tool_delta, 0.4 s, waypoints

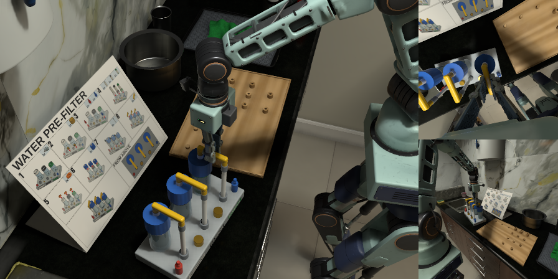R 10 877 724, 1 100 1, 50 -1 86, 12. Base. Camera 1082, 0 75 66, 100 0 0

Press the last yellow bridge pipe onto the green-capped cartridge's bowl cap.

R498501520500499500488 B500501500
